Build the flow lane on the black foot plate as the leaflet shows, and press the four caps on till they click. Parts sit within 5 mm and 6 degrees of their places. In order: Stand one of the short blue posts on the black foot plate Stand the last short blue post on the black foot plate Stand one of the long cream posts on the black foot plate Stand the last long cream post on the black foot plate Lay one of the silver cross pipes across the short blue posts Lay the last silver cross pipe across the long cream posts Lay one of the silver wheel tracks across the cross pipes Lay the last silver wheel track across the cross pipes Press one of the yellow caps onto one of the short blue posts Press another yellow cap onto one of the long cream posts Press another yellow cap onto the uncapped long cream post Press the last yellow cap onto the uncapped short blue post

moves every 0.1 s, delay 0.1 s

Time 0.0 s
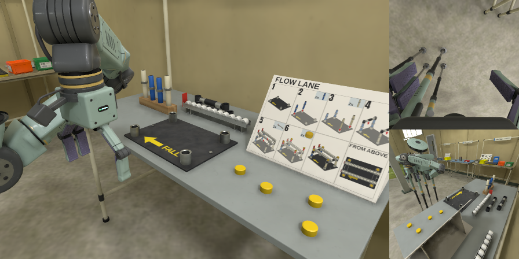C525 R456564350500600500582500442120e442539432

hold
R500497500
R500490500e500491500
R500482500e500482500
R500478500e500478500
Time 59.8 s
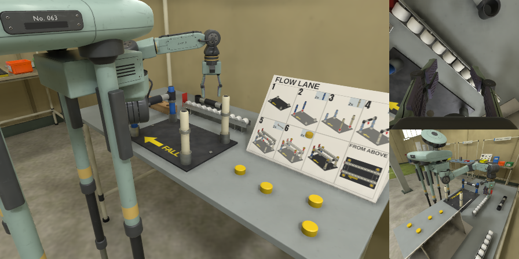C525 R519589545500600500600500499060e431540525

hold
hold
hold
hold
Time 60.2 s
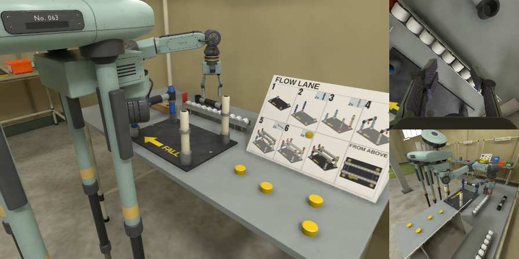C525 R519589545500600500600500499060e431540525

R501502510500495500500
R501503522500490500500
R502505535500484500500
R503506545500479500500
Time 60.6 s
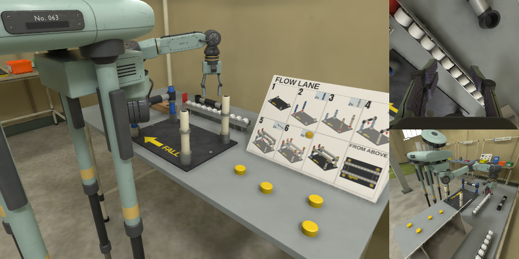C525 R519590554500600500599500512060e434541526

R504507550500476500500e520503503
R504507550501476500500e524503503
R504507552501476500500e528505503
R504508550501477500500
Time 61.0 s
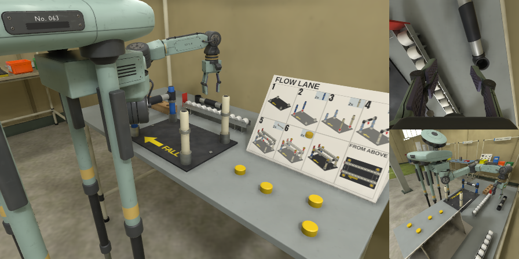C525 R520593575500600499589501546060e445544528

R503509544501479500500
R503510537502482500500
R502511525502489500500
R501511514502494500500
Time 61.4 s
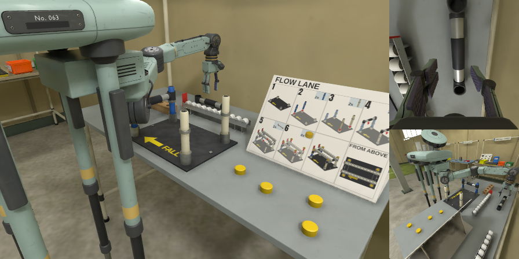C525 R521597591500600499574501567060e457548529

R501507506
hold
R500500500
hold
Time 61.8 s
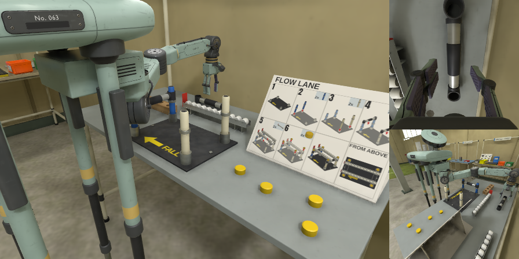C525 R521599592500600500573500568060e458549529

R500501500
R500508500
R500516500
R500523500
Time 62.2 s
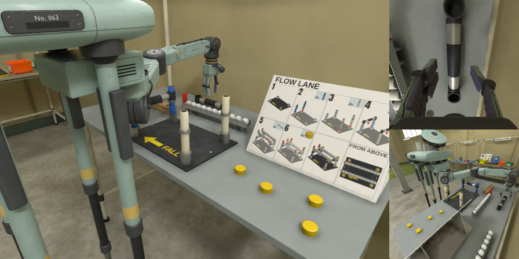C525 R521602592500600501573500568060e457550529

R500526500e496510502
R499526500e496509502
R500523500e497510502
R500518500e498509502
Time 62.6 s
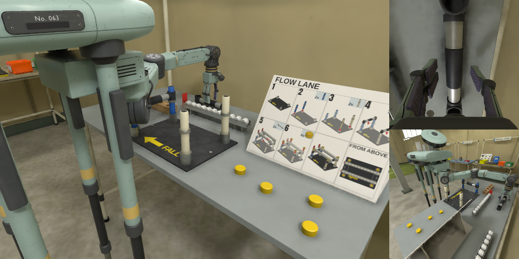C525 R521613592500600500573500568060e455555530

R500514500499500499500e499506501
R500507500e498504500
hold
hold
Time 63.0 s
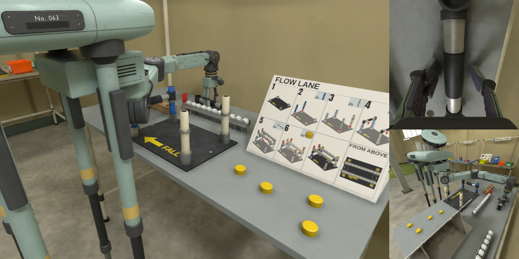C525 R521617592500600500573500568060e455557530

hold
R500500500500500500460
R500500500500500500460
R500500500500500500460
R500500500500500500460
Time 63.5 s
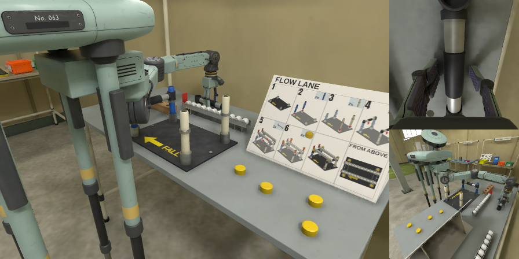C525 R521617592500600500573500568052e455557530

R500500500500500500460
R500500500500500500464
hold
hold
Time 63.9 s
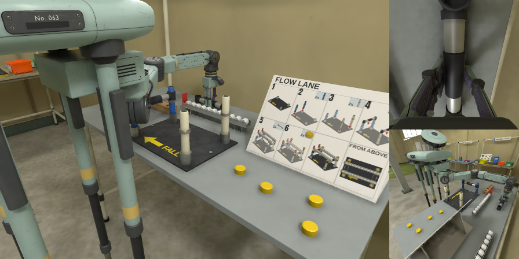C525 R521617592500600500573500568034e455557530

R500498500
R500488500
R500474498500501500500
R498461488501505500500
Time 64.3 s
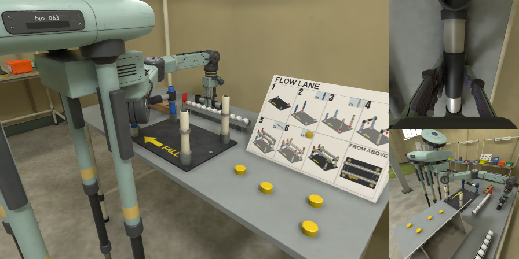C525 R521614592500600500573500568033e455555530

R494456476500510500500e479473496
R490459465500515500500
R488465457499519501500
R488472451499522501500
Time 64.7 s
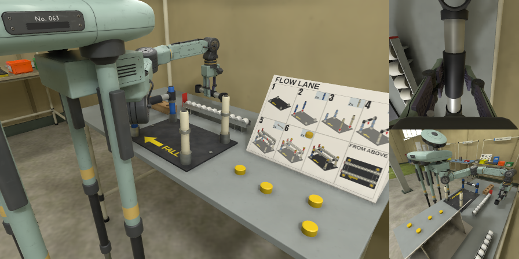C525 R518597580500600501584499554033e443545528

R487477449499523500500e467485493
R487481448499524500500e468485491
R487482447498524500500
R487483447498523501500
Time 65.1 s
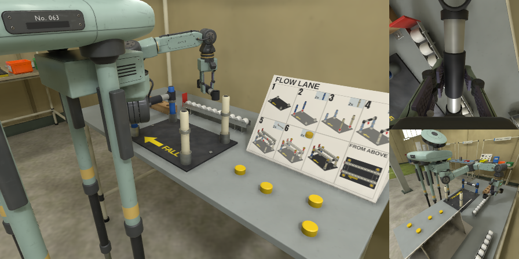C525 R514587558501600502597499523033e429539524

R486483446499524501500
R486483446499524501500e480494492
R487483446499524500500e482493492
R488484451499522500500e485495493
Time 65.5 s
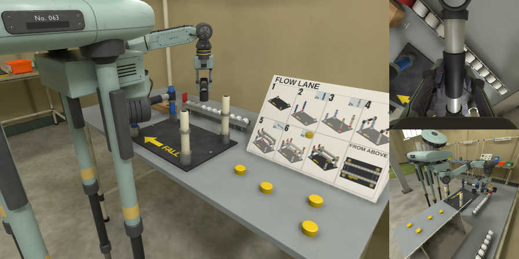C525 R508580535500600501599500488033e419536520

R489486458498520501500e491498496
R492490468498515501500e495500498
R495493478499510501500e497499499
R497496489
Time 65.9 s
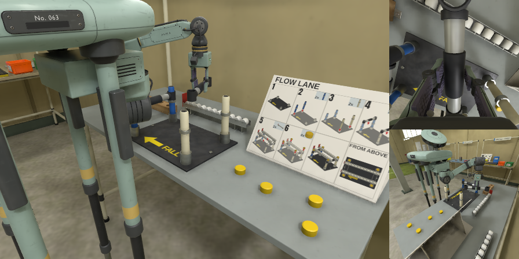C525 R505575519500600501593500462033e417535519

R499498497
hold
hold
B496498500
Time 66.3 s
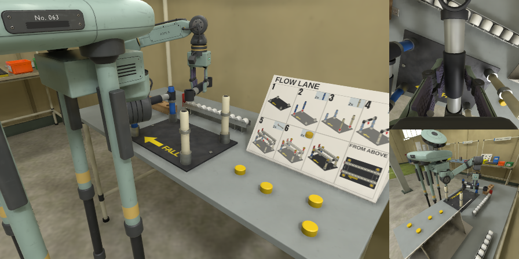C525 R504575517500600500592500460033e417535519

B487491500
B474482501
B463474501
B457470501
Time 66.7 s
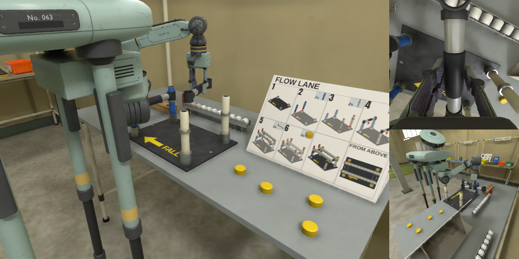C525 R503575509499600500592500461033e414535507

B459471500
B465475500
B477484500
B490493501
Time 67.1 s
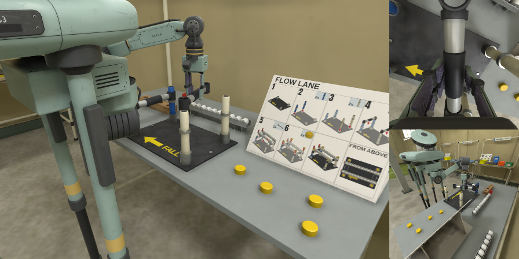C525 R499574488500600501592501461033e411535489

hold
hold
hold
hold
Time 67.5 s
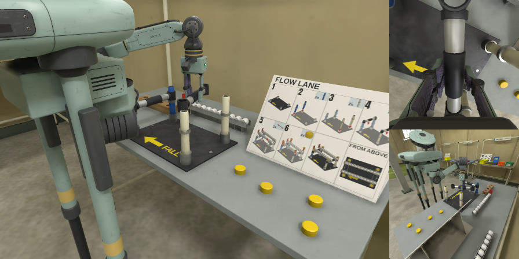C525 R499575488500600500592500461033e411535489

hold
R500500500
hold
hold
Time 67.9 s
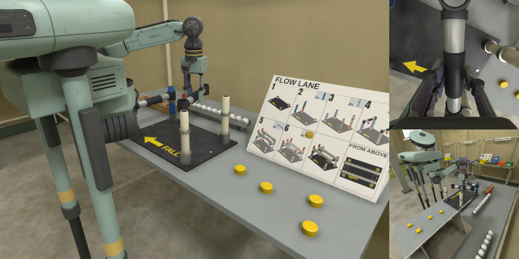C525 R499575488500600500592500461033e411535489

hold
R499489495500502500500
R497479487500506500500
R494476472500512500500
R491478459500518500500
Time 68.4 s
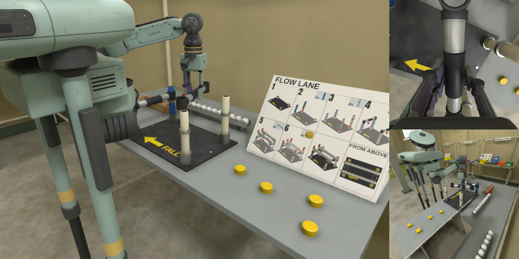C525 R498569483500600500589500455033e411533488

R490483456500519501500e501494498
R491487460499518501500e503493498
R493491468499514501500e503496500
R495494479499509500500
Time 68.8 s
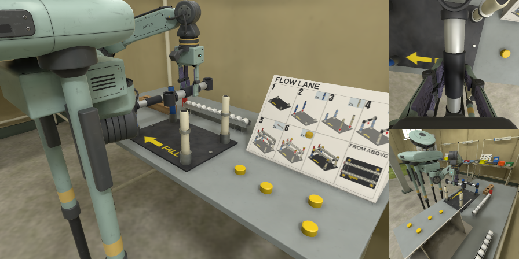C525 R494562466500600501574501433033e412531487

R498497490499505500500
hold
hold
hold
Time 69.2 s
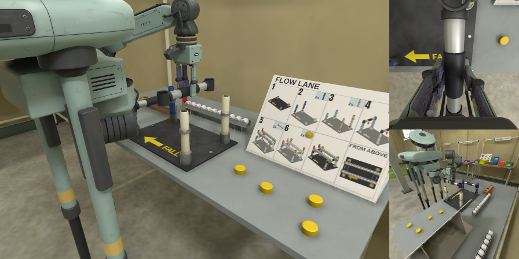C525 R494562462500600500570501428033e413531487

R511500500
R523501500
R531503500
R531504500
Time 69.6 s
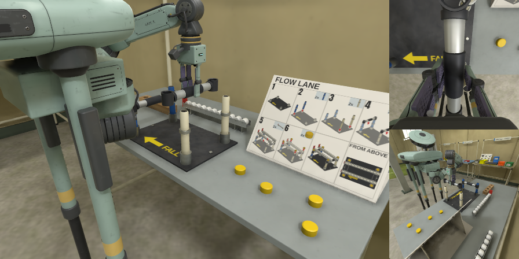C525 R499562462499600500570500428033e418529488

R524507500500499499500
R514510500
R506512500
R501513499e498503501
